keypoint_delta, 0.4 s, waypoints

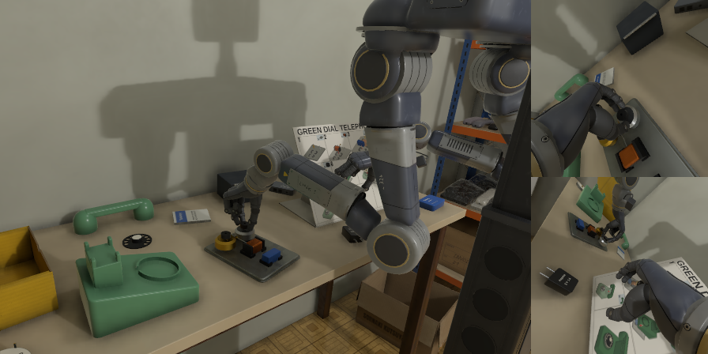R 265 376 975, -34 93 12, -93 -30 -23, 63, tips 14 7 125, 24 85 125, 6 86 126, -9 40 66, -21 39 59. L -31 434 842, 0 100 0, 64 -1 -77, 27, tips 15 -26 124, 23 -68 125, 6 -68 125, -10 -40 63, -22 -40 56. Base. Camera 489, 2 34 94, 100 -5 0

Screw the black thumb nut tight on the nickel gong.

R500500499504501502495499502t500500500i500501500m500500500r500500500l501501500 L500500500520500529479500473t500500500i500500500m500500500r500500502l500500503 B500500500
